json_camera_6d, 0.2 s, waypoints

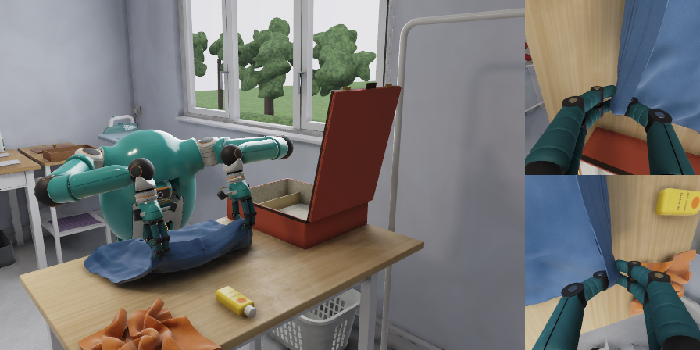R -292 218 1221, 20 98 2, 63 -11 -77, 0, tips 0 -3 145, 12 10 146, -12 10 147. L -53 166 1414, 20 98 3, -63 11 77, 0, tips 0 11 145, 12 -2 145, -12 -2 146. Base. Camera 624, -1 -97 -25
{"right": {"position": [-0.292, 0.218, 1.221], "rotation": [0.752, -0.167, 0.638, 0.630, -0.107, -0.770], "gripper": 0.000, "thumb": [0.000, -0.003, 0.145], "index": [0.012, 0.010, 0.146], "middle": [-0.012, 0.010, 0.147]}, "left": {"position": [-0.053, 0.166, 1.414], "rotation": [-0.753, 0.171, -0.636, -0.627, 0.109, 0.771], "gripper": 0.000, "thumb": [0.000, 0.011, 0.145], "index": [0.012, -0.002, 0.145], "middle": [-0.012, -0.002, 0.146]}, "base": [0.000, 0.000, 0.000]}

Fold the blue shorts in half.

{"right": {"position": [-0.275, 0.246, 1.209], "rotation": [0.751, -0.170, 0.638, 0.631, -0.098, -0.769], "gripper": 0.000, "thumb": [0.000, 0.024, 0.127], "index": [0.012, -0.011, 0.136], "middle": [-0.012, -0.014, 0.135]}, "left": {"position": [-0.037, 0.193, 1.403], "rotation": [-0.753, 0.174, -0.635, -0.628, 0.100, 0.772], "gripper": 0.000, "thumb": [0.000, -0.015, 0.129], "index": [0.012, 0.018, 0.134], "middle": [-0.012, 0.018, 0.134]}, "base": [0.000, 0.000, 0.000]}
